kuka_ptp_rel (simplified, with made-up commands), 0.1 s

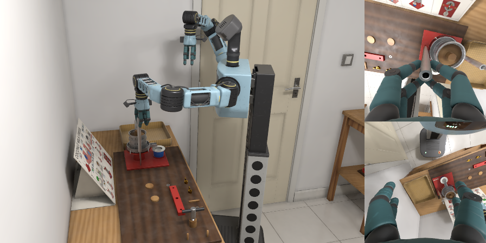R joints 151 44 -99 113 -35 103 163, 281 -131 526, 0 0 -100, 0 100 0, 112, tips 19 -66 131, 19 66 131, -19 66 131, -19 -66 131. L joints 97 42 -95 100 -85 89 -1, 482 157 264, 0 0 -100, 52 -85 0, 12, tips 19 15 130, 19 -13 131, -19 -7 130, -19 5 130. Torso joints 777. Base. Camera 87 1698 967, 11 -91 -40, -99 -13 1

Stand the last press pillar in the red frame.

L: PTP_REL {A1 -1.44, A2 -0.06, A3 -0.73, A4 -0.15, A5 -1.34, A6 -1.48, A7 0.00}
L: GRIP(0.0)
